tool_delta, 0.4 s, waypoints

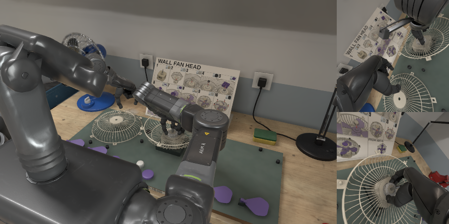R 16 618 791, 0 100 0, 99 0 16, 36, tips 14 19 124, 24 69 125, 6 71 126, -10 42 56, -22 42 51. L -174 542 884, 0 100 0, -90 0 -44, 32, tips 15 -14 124, 15 -79 125, 6 -43 74, -10 -40 66, -21 -39 59. Base. Camera 714, 0 55 83, 100 1 0

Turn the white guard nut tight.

R501499499500501483503t500498500i500502500m500501500r500500500l501499500 L500500500t500500500i500500501m500500500r500500500l500500500 B500500500
